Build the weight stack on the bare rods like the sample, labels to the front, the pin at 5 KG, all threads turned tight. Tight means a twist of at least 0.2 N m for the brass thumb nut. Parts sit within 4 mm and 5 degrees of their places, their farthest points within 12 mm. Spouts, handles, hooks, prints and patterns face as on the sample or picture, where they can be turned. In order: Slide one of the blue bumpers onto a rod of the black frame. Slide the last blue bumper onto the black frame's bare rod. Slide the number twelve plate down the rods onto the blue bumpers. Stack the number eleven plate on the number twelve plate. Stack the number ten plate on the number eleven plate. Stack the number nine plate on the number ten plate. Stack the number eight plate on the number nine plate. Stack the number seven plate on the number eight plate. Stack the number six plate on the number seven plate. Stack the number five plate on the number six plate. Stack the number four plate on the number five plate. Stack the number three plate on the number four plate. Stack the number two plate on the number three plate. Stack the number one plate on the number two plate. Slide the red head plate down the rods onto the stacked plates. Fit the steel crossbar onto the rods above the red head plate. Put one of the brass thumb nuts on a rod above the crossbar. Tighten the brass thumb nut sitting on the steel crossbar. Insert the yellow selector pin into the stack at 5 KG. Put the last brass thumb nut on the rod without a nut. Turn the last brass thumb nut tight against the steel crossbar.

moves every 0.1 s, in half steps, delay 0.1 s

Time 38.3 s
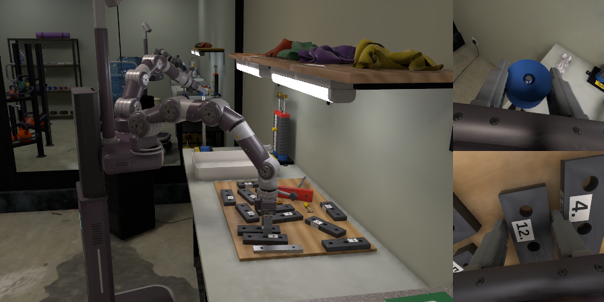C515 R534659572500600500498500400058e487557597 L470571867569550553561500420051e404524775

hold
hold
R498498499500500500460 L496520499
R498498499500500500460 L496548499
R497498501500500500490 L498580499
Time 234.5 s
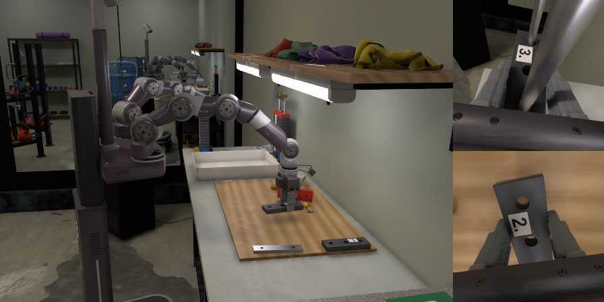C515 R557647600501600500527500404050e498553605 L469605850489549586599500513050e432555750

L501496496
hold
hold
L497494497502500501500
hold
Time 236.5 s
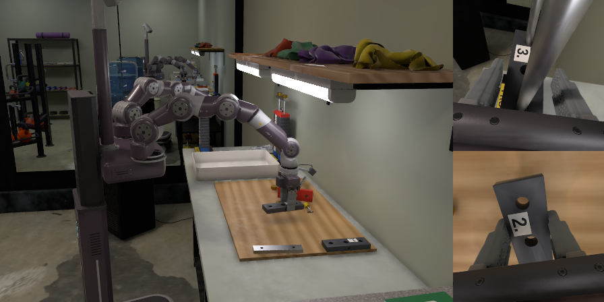C515 R557647600500600500527500404050e498553605 L470605850490550586599500512065e432555750

L500488451
L503476417
R497492503500498500500 L504472392500500500519
R499490519501496498500 L496472376501504503500
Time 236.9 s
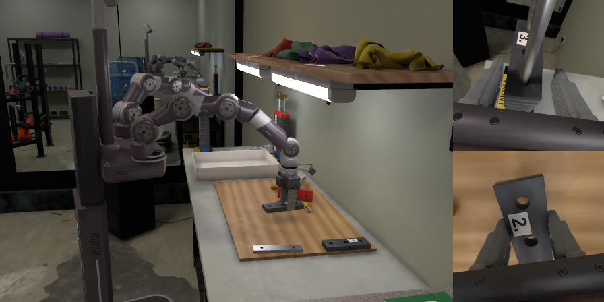C515 R557647601501600500528500404050e498553605 L471601834491550586599499511083e430545740

R501486541501492498500 L485478369501506503500
R502482576502488494500 L477486368500510504500
R503480607504484491500 L474492369502512505500
R500478625504480489500 L478500371504514506500
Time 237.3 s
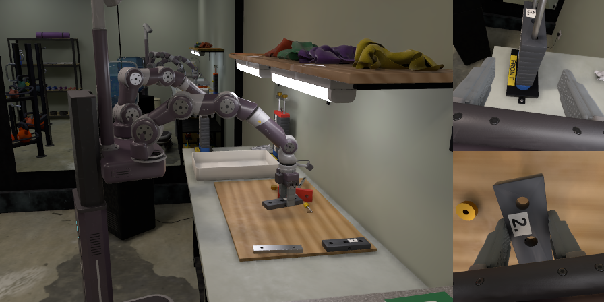C515 R558646616505600502536500407050e497550613 L469597806496547588600502503084e422534722

R495476631506478490500 L485508369505516504500
R489476631506478490500e492492536 L495516367507518503500e482474441
R482476631506480490500 L503520368510520502500
R474476630506480490500 L515524370512522503500
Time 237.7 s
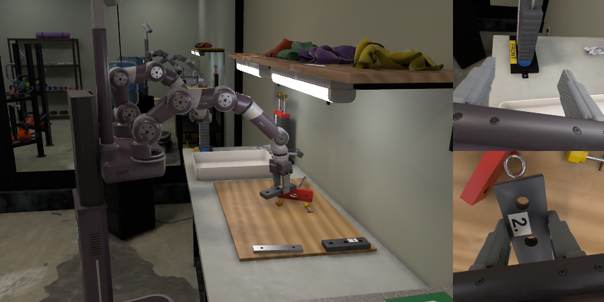C515 R556643643512599508550501413050e493547626 L469600777507542591599504490084e416529708

R468474629506478490500 L525530372513522501500
R460472628508478490500 L535532374512524496500
R455472624508480490500 L542534377512524496500
R449472622508480490500 L551536378513526494500
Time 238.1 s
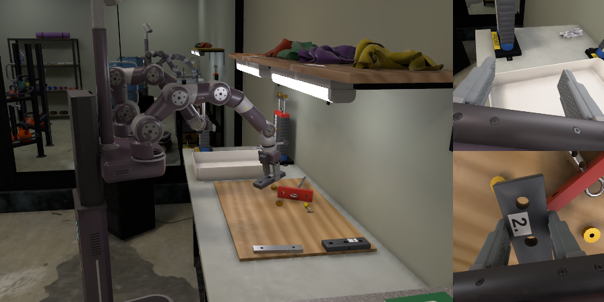C515 R549640667518597515562501421050e488544636 L475606754521534592597505476084e418532700

R444472620508480490500 L555538378513526494500
R435472616509480493500e478490528 L559540379512524492500e561544434
R430472612509480493500 L560540382510524491500
R431472604508480490500 L563544381510524491500
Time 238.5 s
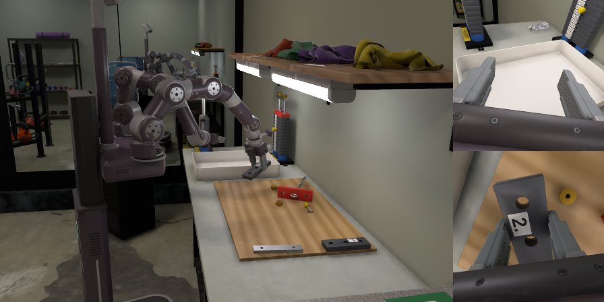C515 R537636692521595524572502431050e479540646 L488614729538524590592503460084e428542688

R431472591507482492500 L562544383507524492500
R443476568506486496500e474484528 L561548384507522492500
R461480545505492498500e486488520 L563548391506522491500
R481488520503496499500 L567548430505518493500
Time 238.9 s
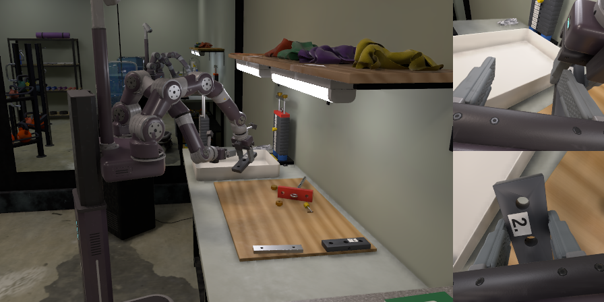C515 R523632710522592532580501440050e470536655 L503625702554514583584501446084e437561671

R493490506 L570542476504514495500
L556532511
L534518529
L513506522
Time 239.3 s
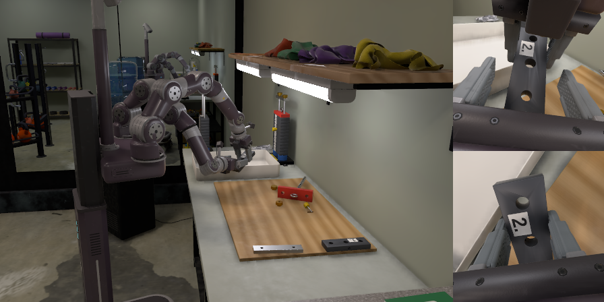C515 R523632711522592532581501441050e470536655 L516632702558512580581500441084e443571672

L502500507
L498498499
L498498499
hold
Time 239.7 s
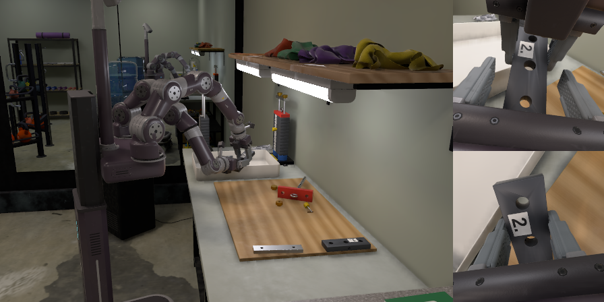C515 R523632711522592532581501441050e470536655 L516632703559512580581500441084e443571673

hold
R497492501 L497498501
L497498503
R496492500
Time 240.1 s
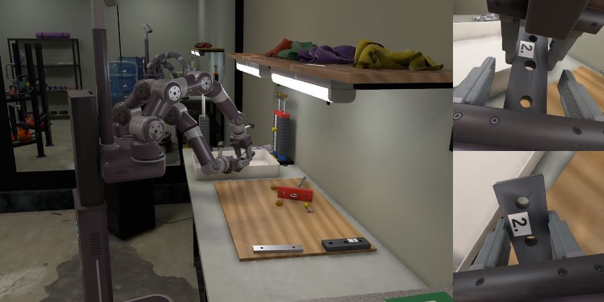C515 R523632712522592532581501441050e470536655 L516632703559512580581500441084e443571673

L497498501
hold
hold
L504498506498502499482
L511496511498504499460
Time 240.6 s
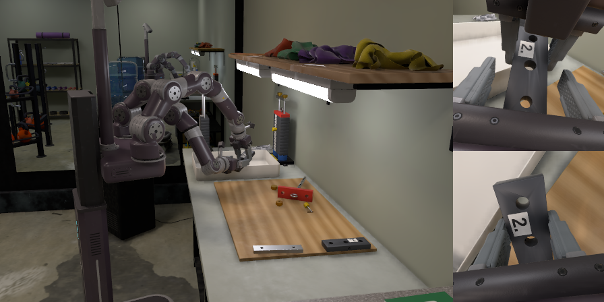C515 R523632712522592532581501441050e470536655 L517632704559512580580500440066e443571674

L508496507498502499460
L500498504498500499490
L499498502498500499490
L499498502500500500490
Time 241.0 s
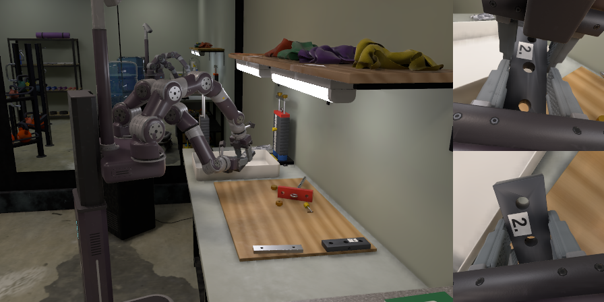C515 R523632712523592532581501441050e470536656 L518632705560512579580499440050e444571674

hold
R493494495500500500500 L499498502
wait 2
R496492499
hold
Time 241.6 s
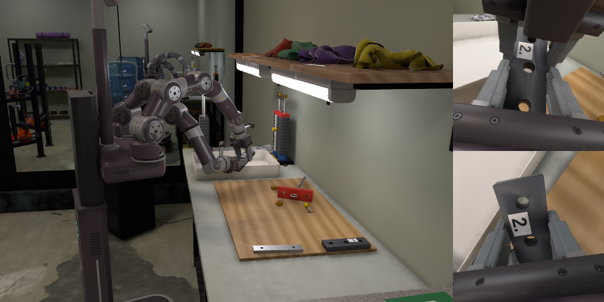C515 R523632712523592533581501441050e470536655 L518632705560512579580499440050e444571674

hold
hold
R496492499
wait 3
R496492499500500500520
R494498498
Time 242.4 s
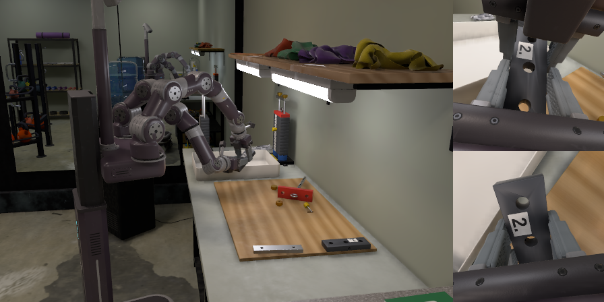C515 R523632712523592532581501441050e470536656 L518632705560512579580499440050e444571674

R493498495
R491502494
hold
hold
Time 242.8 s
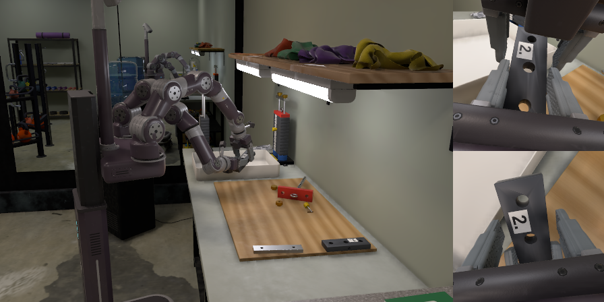C515 R523631712523592533581501441070e470536655 L518633705560514579580499440050e444571675

R498498499
R498484499
R497462497 L496492500
R500442483 L487486501501498498500
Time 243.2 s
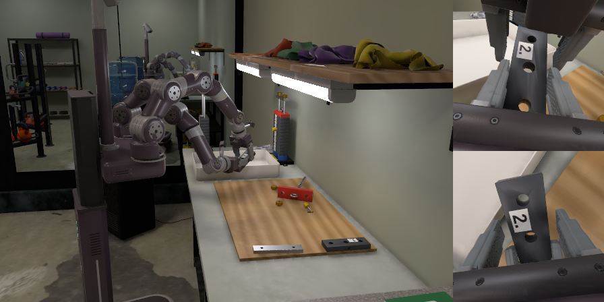C515 R523628711523592532581501441070e469534654 L518633705560514579580499440050e444571675

R509430461495504502500 L475480503500496500500
R520446428492508503500 L464466531501488503500
R529480393489510506500 L457452571500480504500
R530502376486512507500 L451436601498474506500
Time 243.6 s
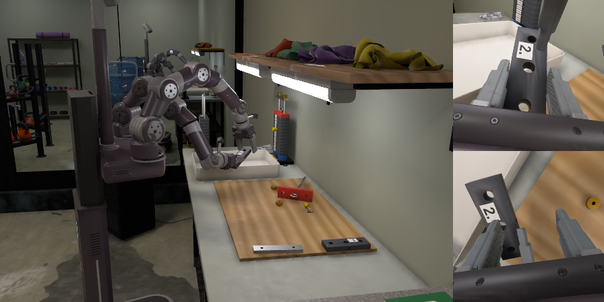C515 R528618697522594527578500437070e469526646 L511627712553517583584501446050e441563678

R524510370484514509500 L449432613496472505500
R515508366486514509500 L443430617495472507500
R506506365485514511500 L440430614495472507500
R498506364485514511500 L441428610495472507500
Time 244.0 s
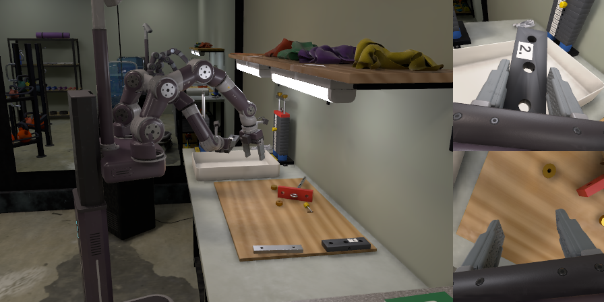C515 R532620669518597516571498430070e472523635 L500614736535525590593503463050e436547690

R494506364487514512500 L444428609493472506500
R485506365489514513500 L446424610491472505500
R476504366488514515500 L446422608492474503500
R467502373488514515500 L449420607492476503500
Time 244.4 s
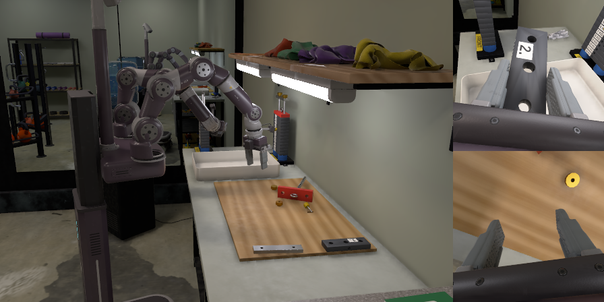C515 R531622641510599506564498423070e473521624 L489600759516534593598506481050e429534701

R461500381490514515500 L452420606490478503500
R463500404492510514500 L456416605491478501500
R473500431494508509500 L460414605492480499500
R483500461496506505500 L466412603492482499500
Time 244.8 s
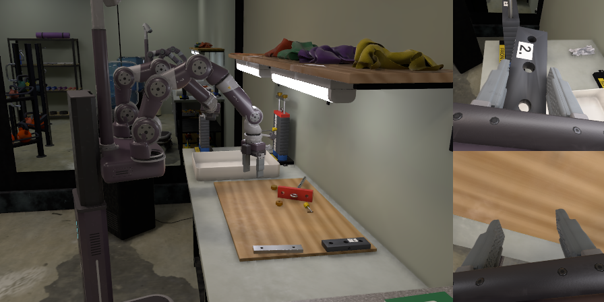C515 R524622621502600501558500418070e472519616 L480584781501543590600506496050e423524710

R491500484497502503500 L470410602493484497500
L476408603495486496500
L479406601498488495500
L482402600498490495500
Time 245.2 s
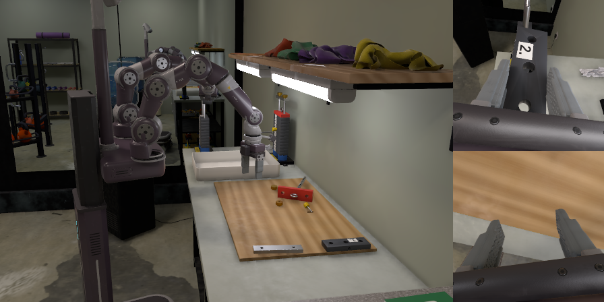C515 R524622619500600500557499418070e472519615 L474567803493550587600504506050e422519719

L483402601500490494500
L487416609502492494500
L488438618504496495500
L485462623505498498500
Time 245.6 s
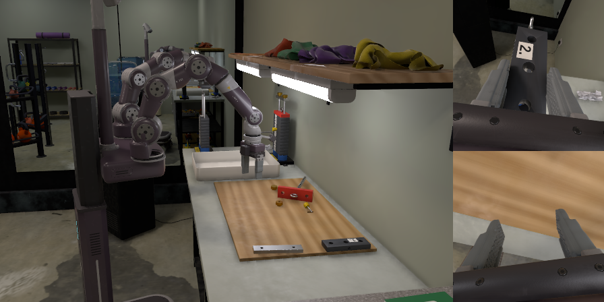C515 R524622619500600499557499418070e472519615 L471552827489552585599501512050e425521732

L484480621
L486492600
L491492572
L493488538
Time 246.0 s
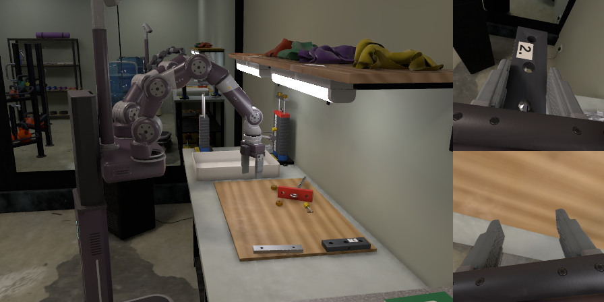C515 R524622619500600499557499418070e472519615 L469552849489552585599501513050e430533748

L496486511
hold
hold
hold
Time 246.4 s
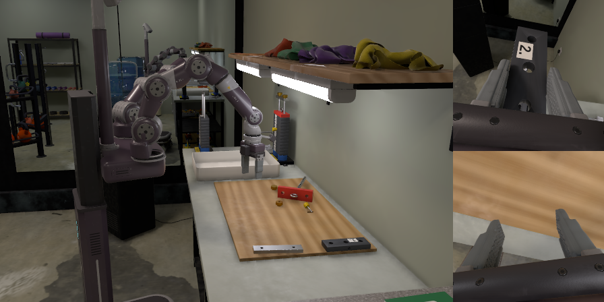C515 R524622619500600499557499418070e472519615 L468551851489551585599500513050e430535750

hold
hold
R498500495
R498500493
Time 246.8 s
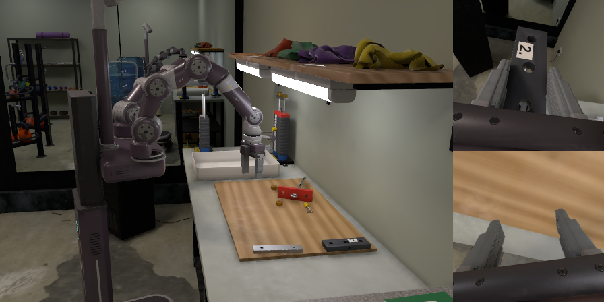C515 R524622619500600499557499418070e472519615 L468551851489551585599500512050e430535750

hold
hold
hold
L498514493
L499536491
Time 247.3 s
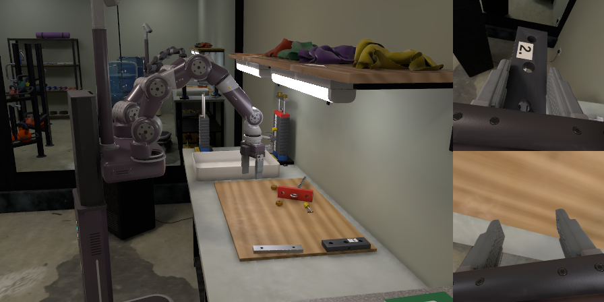C515 R524622619500600499557499418070e472519615 L468551851489551585599500512050e430535750

L498550488
L497548490
L497546492
L498536493
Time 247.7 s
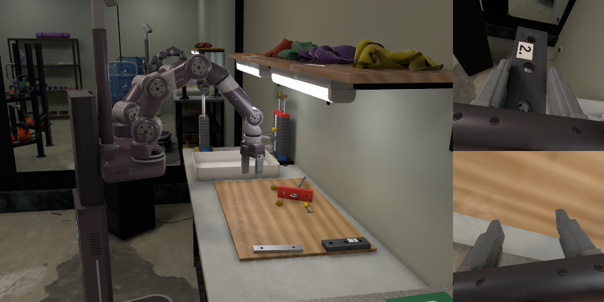C515 R524622619500600499557499418070e472519615 L468563850489551586599500512050e429536748

L498516493503500499500
hold
hold
L496492494
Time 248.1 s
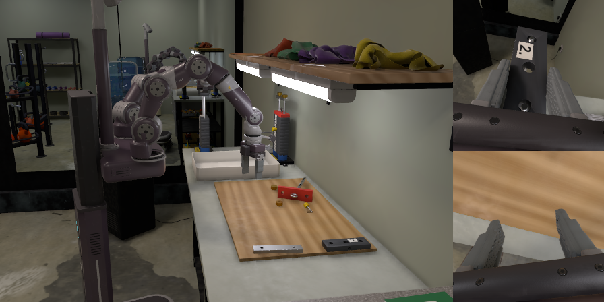C515 R524622619500600499557499418070e472519615 L469568850490551586599500512050e429536748

hold
L498494495
L498498493
L498500493
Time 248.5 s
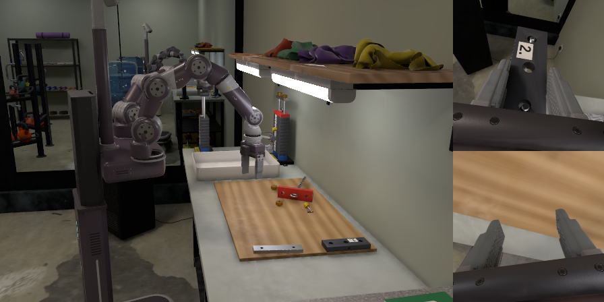C515 R524622619500600499557499418070e472519615 L468568850490551586599500512050e429536748

L498502493
L498500495
hold
hold
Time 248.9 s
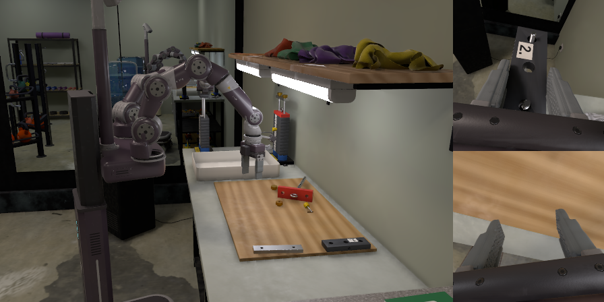C515 R524622619500600499557499418070e472519615 L468570850490551585599500512050e429537748

L498490493504500500500
hold
hold
hold
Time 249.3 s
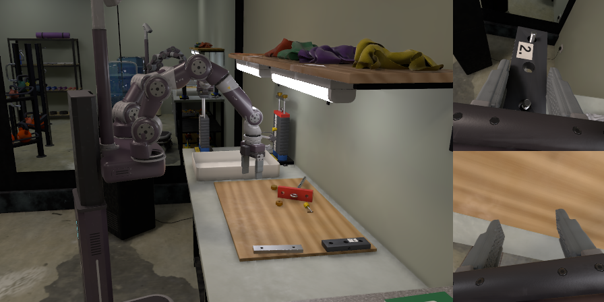C515 R524622619500600499557499418070e472519615 L468570850490550586599499512050e429537747

hold
hold
L498488493
L499488491
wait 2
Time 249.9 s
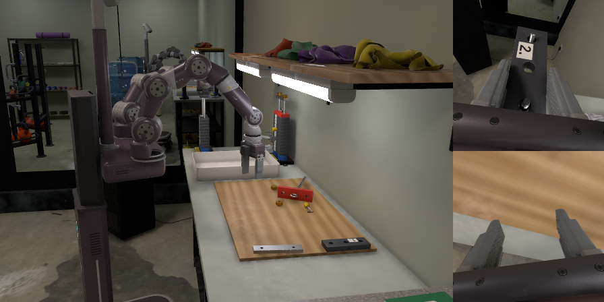C515 R524622619500600499557499418070e472519615 L468570849490550586599499512050e429537747

L498490493
hold
L498500493
L498518493
L498544493
L500568494
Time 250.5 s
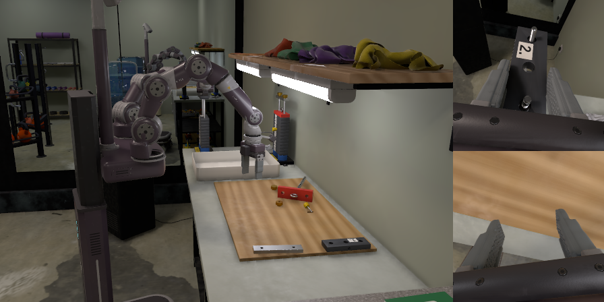C515 R524622619500600499557499418070e472519615 L469575849490550586599499512050e429538747

L500582494
L500584494
L500572494
Re502500501 L500552494e507542505
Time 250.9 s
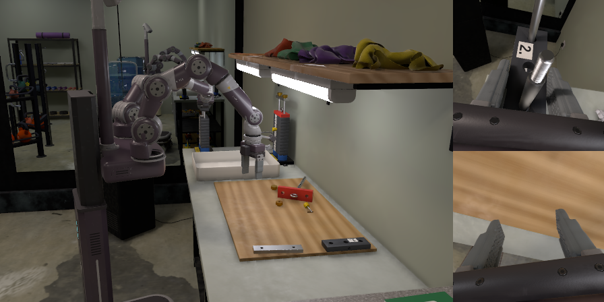C515 R524622619500600499557499418070e472519615 L469594849489550586599500513050e431547749

L500532494
L500520494
L500510494
hold
